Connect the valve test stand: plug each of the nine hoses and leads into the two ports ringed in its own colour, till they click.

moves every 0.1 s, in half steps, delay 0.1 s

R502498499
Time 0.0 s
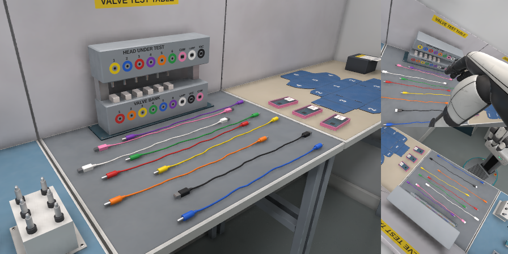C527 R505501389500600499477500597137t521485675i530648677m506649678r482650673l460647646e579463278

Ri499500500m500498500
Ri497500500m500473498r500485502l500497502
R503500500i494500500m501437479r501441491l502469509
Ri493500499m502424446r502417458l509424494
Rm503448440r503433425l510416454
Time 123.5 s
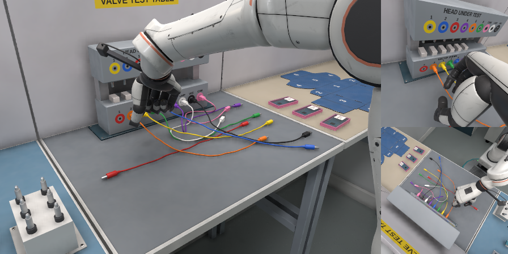C527 R463590435468595506513498599010t525545655i525589657m509562605r486557594l470556585e545508317

R497516468495460507500
R497518468496464508500
R496522470496466511500
R497524468496466511500
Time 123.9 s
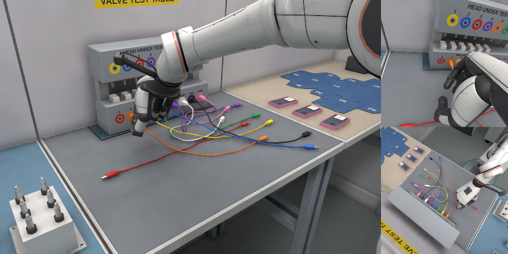C527 R461594427465593493481501598010t525545655i525589657m509562605r486557594l470556585e549507316

R497524468495466512500
R496528467496466514500
R492534465494466515500
R490538466493468511500
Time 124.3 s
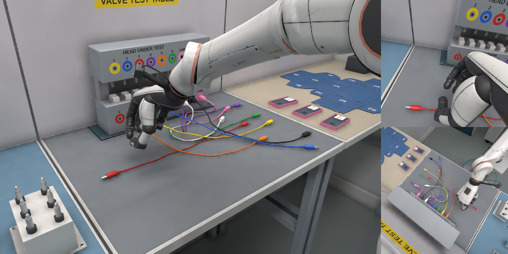C527 R460599420461590481456500590010t525545655i525589657m509562605r486557594l470556585e550508318

R491534474494474508500
R496520485
R499506496
hold
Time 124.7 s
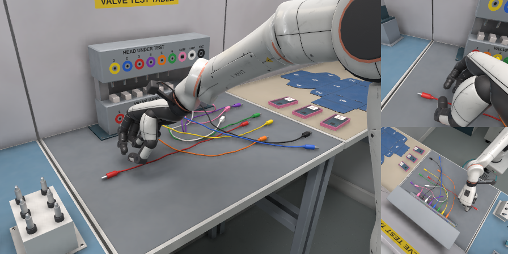C527 R458606414460587471441500581010t525545655i525589657m509562605r486557594l470556585e548510323

hold
hold
R487504487
R472512476
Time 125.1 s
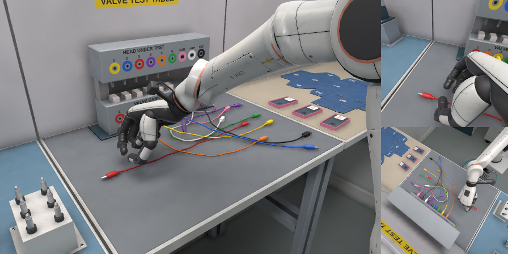C527 R458606414460587470441500581010t525545655i525589657m509562605r486557594l470556585e548510324

R465522470
R465528470t500503500i501496500
R475532479501498502500t500505500i501494500
R491530489i501494499
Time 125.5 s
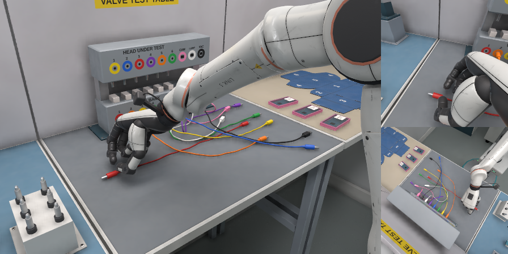C527 R450611408460587470441501581009t525545655i525588657m509562605r486557594l470556585e546510323

R500522497t500503500i501494499
R502512499t500503500i501494500
R502508499i500495500
Rt500501499i500498498
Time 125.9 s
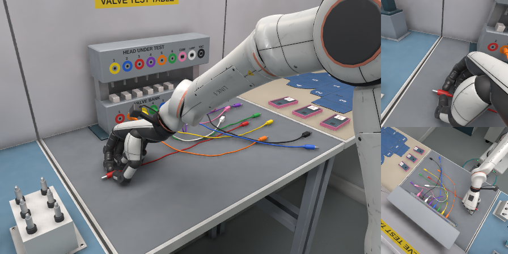C527 R449615407460587470440500580000t525549654i526580657m509562605r486557594l470556585e544511325

Rt500507496i501494495m500500497r500501497l500500497
Rt501512494i502489493m500499495r500500496l501500496
R502504499r500500496
R500498500t500511497i502490496m500500495r500500496l501501496
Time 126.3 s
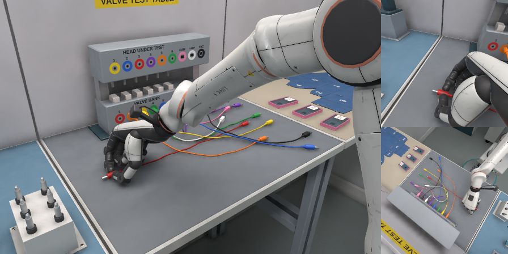C527 R449616407460587470440500580000t526550653i526578655m509562602r486557591l470556582e544511325

R500494500t500510497i502492497m500500495r500500496
R500484500t500509497m500500496r500501496l501501497
R502476499t500507497i500494497m500500496r500501496l500501497
R502464499t500504498i500497498m500500496r500501496l500501497
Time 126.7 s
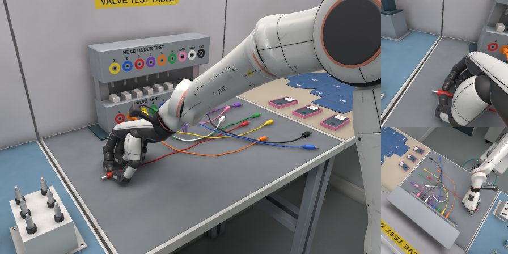C527 R449615407460587470440500580000t525551654i527578656m509561596r486557586l470557578e545511324

R501456502500502500500t500502499i500498499m500500496r500501496l500501497
R504448515502514496500t501503499i501497498m500501497l500501497
R509446526502526490500t501504499i501495498m500502498r499502498
R509452536503532487500t501505498m500502498r499502498l500501498
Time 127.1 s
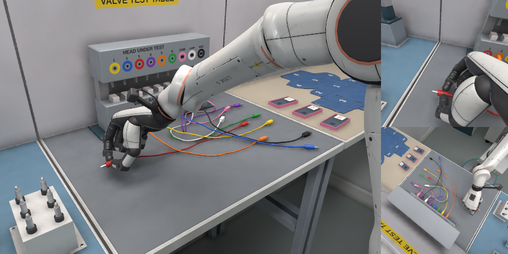C527 R449606408460587472444500583000t524550654i526579656m509562591r486558581l470558574e547509321

R509464539504532486500t501507497i501494497
R509474539503532487500i501493496r500502499
R508478538503534487500t501508497
R509482539504536489500t501509497i501492496
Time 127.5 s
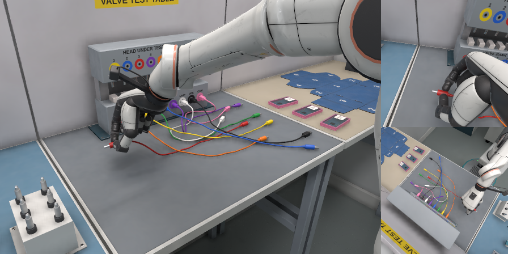C527 R451598417462591483466504594000t525550654i527579656m509564589r486560580l469559572e547508317

R509486539505536491500
R510490541504540492500
R509494542505542493500
R510498541509546495500
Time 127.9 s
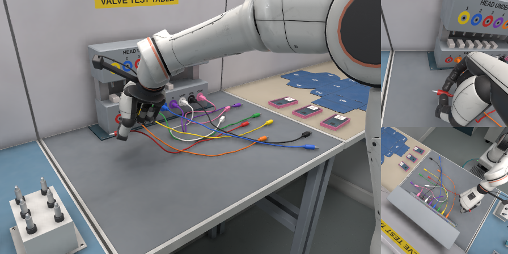C527 R453596427465594494494504600000t525551654i526579656m509564589r486561579l469559572e544509318

R509502539512548498500
R507504540514550499500
R506512539520554499500
R502516537524556501500
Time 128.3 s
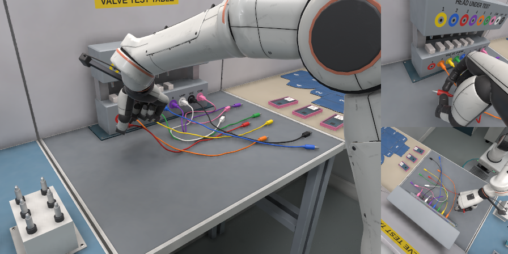C527 R455596437468594513530497595000t525551654i526579656m509564589r486561579l469559572e538511321

R496522537528556500500
R491526536532556497500
R484526537527548496500
R480520535521536493500
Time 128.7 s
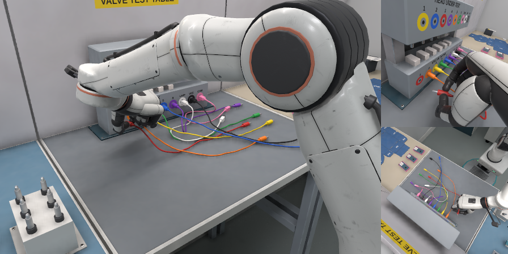C527 R455600447479588542566481573000t525551654i526579656m509564589r486561579l469559572e525520328

R483514527512522495500
R490508516
R496502508
R500500503
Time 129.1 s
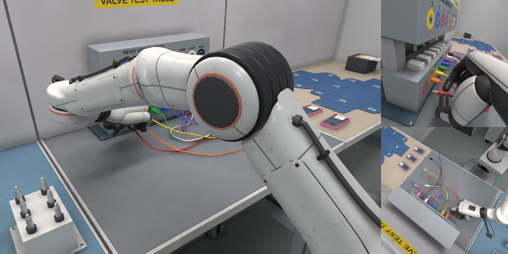C527 R452603453490584553577472558000t525551654i526579656m509564589r486561579l469559572e513531334

R501500502
hold
hold
R499498506501506502500
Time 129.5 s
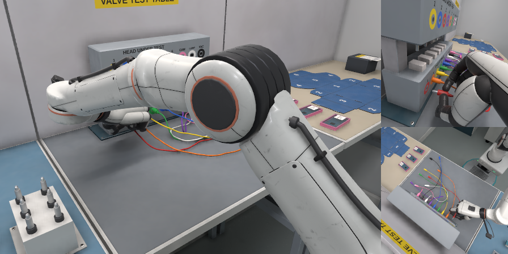C527 R451603454490584553577472558000t525551654i526579656m509564589r486561579l469559572e513531335

R495498512501510502500
R493502514501508502500
R495500512501504502500
R496498508
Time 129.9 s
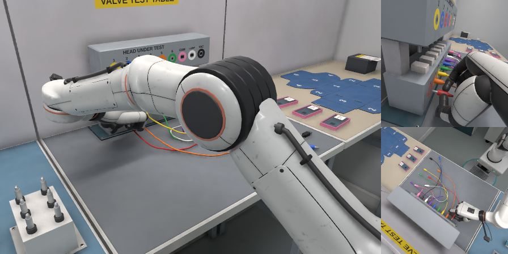C527 R450603457492584554580473553000t525551654i526579656m509564589r486561579l469559572e510536337

R498498507t501505498i501494498
R498496507t501503499i501496499
R498498507l500500501
Rm500500501
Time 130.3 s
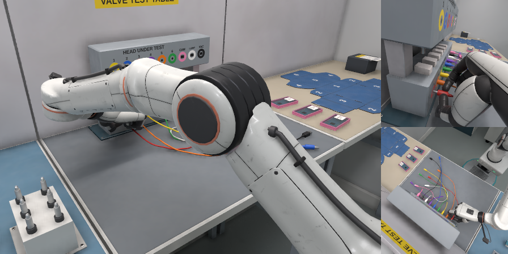C527 R449603458492583555580473553000t525550654i526579657m509564589r486561579l469559572e509538338

hold
Rt501505498i501495497
Rt501506498i501494497m500500499l501500500
Rt501508496i501491495m499500500
R498496501t502514493i502486492m500500501r500499501l501499501
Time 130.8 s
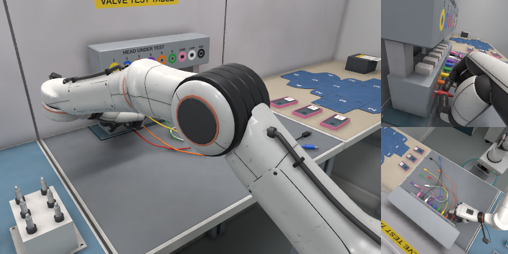C527 R449603459492583555580473553000t525551654i526579657m509564589r486561580l469560572e508538339

Rt503519490i504482489m500500501
R498498504t503519491r499500500
R497498505i504482490m500500499r499501499l500501499
R497496505
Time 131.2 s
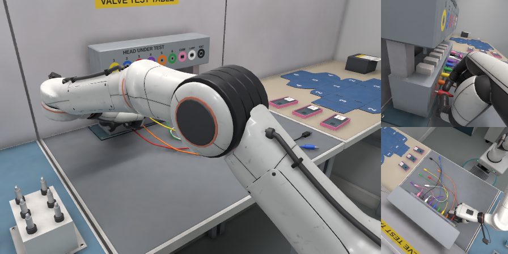C527 R448603459492583555580473553000t524551654i526579656m509564590r486561581l469559573e508539339

R498496504i504481489
hold
R500498503
hold
hold
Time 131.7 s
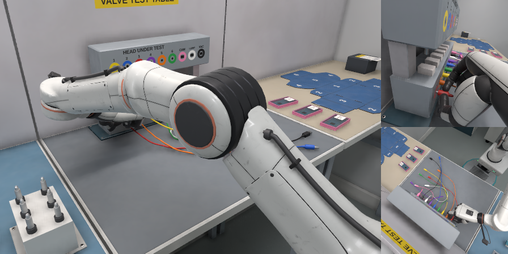C527 R448603459492583555580473553000t524552654i526579656m509564589r485561580l468560572e508540339

R501498502t502510496i502490495
R502498499t499500500i500499500
Rt500499500i500501500
R503498497t500498500i500502500
R505500496t501498499i500502499
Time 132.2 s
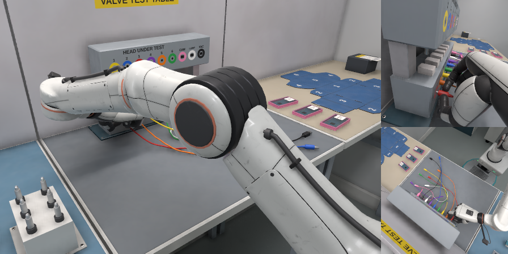C527 R448603459492583555580473553001t523550655i526580657m509564589r485561580l468560572e508540339

R506498495
R511498488501496502500t500499500i500501500
R516500479503492503500t500504501i500498501m500498516r500496514l502496512
R518500478505492503500t500506501i500496501
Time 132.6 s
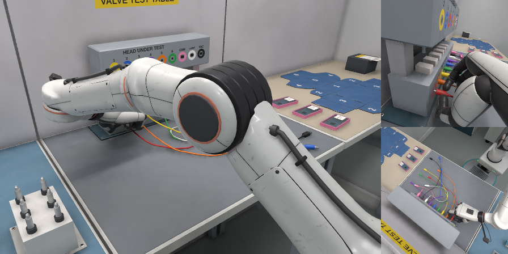C527 R449604458491583555579473554003t524548654i526582656m509563590r485561580l469559573e509537338

R516500482504492502500i500495500
R510500490t500504500i501494500r500500503
Rt500504500
R500496500498500501500t500504500
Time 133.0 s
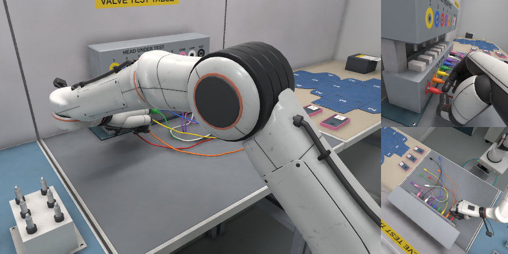C527 R451604455487581557577472557000t524555655i526576657m509561605r486557594l470556584e513530334

R498494504t500500499i500500499
R495496507t501503498i501494497m499500499r500500498l500500499
R492498509t501504498m500500497r500500497l500500498
R489498512t501505498i501493497m500500496r500500497l500500497
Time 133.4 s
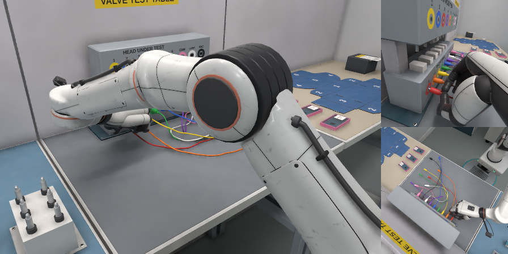C527 R451604455487582556578473557000t524555655i527576657m509561605r486557593l470556584e513531335

R486496514r500501497
R486494514t502506497i502492497m500500497r500501497l501501498
R486492514t502507497
Ri502491496m500500498r500500498l501501498
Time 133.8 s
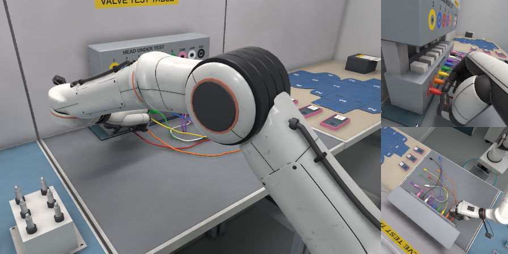C527 R450603456487581556578473557000t524555655i527576657m509562600r486558589l470556581e512532335

R491496508
Rt501509496i501490495m500500498l500500499
hold
R492498506t501507497i501492496r500501499
R498498501t501502499i501497499m500500501r500500499
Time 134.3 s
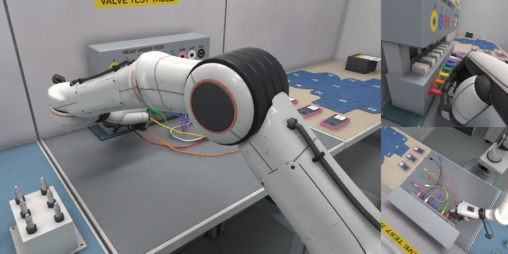C527 R450603456487582556578473557000t523556655i526576657m509562598r486558588l470557579e512533336

R505498496t501499500i501500500r500500501
R506500495t501498500i501501500r500500501
R506498492t500497500i500502500
R511490488t500497500i500503500
